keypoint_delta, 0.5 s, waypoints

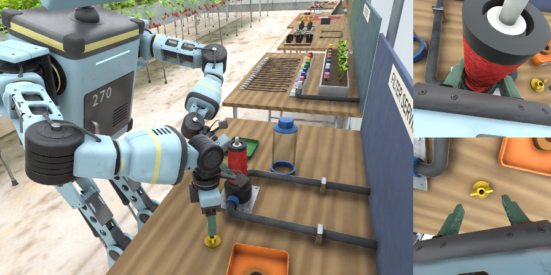R -31 564 587, -1 100 0, 15 0 -99, 72. L 64 541 768, 67 58 -47, -58 1 -81, 56. Base. Camera 648, -3 47 88, 100 7 0

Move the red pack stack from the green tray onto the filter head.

R498499500503499502504499502 L500500500491500485511500515 B500500500
